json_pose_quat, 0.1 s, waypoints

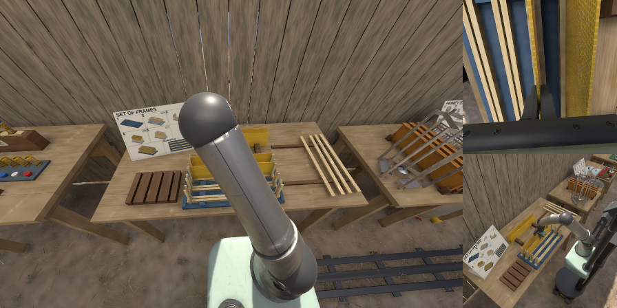R 470 111 105, 0 0 -100, 100 0 0, 3. Base. Camera 9 145 761, 64 -4 -77, -6 -100 0
{"arm": {"position": [0.470, 0.111, 0.105], "rotation": [0.001, 0.706, 0.708, 0.001], "gripper": 0.003}, "base": [0.000, 0.000, 0.000]}

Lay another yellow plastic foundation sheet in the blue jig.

{"arm": {"position": [0.471, 0.111, 0.105], "rotation": [0.000, 0.706, 0.709, 0.000], "gripper": 0.016}}
